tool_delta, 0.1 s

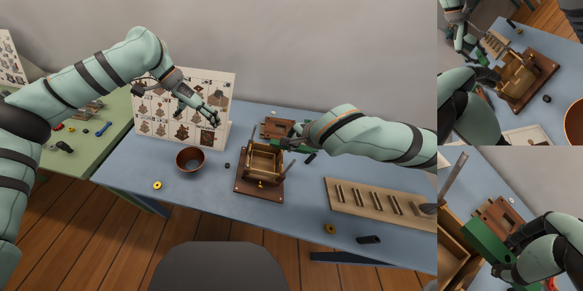R 221 362 268, 0 100 0, 23 0 97, 18, tips 13 29 105, 19 59 107, 3 59 107. L -72 313 325, 0 100 0, -95 0 33, 81, tips 13 27 93, 17 -105 94, 3 -106 95. Base. Head 0 43. Camera 515, 0 80 60, 100 0 0

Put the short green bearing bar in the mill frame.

R543487506500500500485t500509498i500497499m500495499 L500501500t500500500m500500500 B500500500
